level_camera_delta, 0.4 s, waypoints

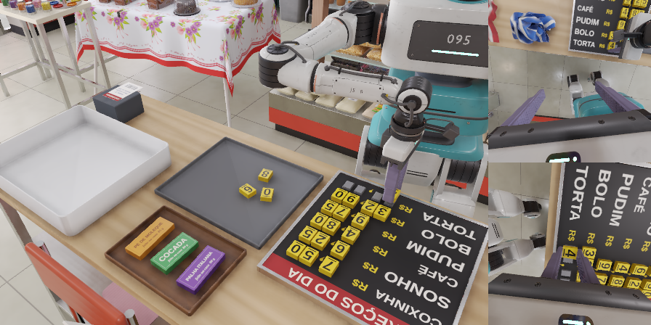R 323 673 735, 0 100 0, -59 1 -80, 35. L 576 415 748, 0 100 0, -93 0 36, 128. Base. Camera 1573, -3 61 79, 100 5 0

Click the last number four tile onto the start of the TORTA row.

R500516500500500500490 B500500500
